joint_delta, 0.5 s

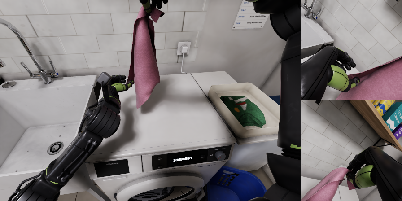R joints 132 27 -88 101 56 -110 82, 508 -154 1270, 50 -28 -82, 73 -38 57, 0, tips 15 41 123, 21 56 124, 4 57 125, -12 53 121, -28 55 110. L joints 45 7 -51 117 -13 -77 127, 533 -71 1037, 59 -78 -20, -80 -60 0, 25, tips 15 -27 124, 21 -67 125, 4 -68 125, -12 -65 122, -28 -67 109. Torso joints 341. Base. Head -18 42. Camera 102 -27 1317, 71 -23 -67, -31 -95 0

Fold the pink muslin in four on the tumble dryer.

R500500500501500500501499t501503499i500498499m500499500r500501500l500500500 L503498491499496496507490t500494499i500504500m500504500r500506500l500506500 B500500500
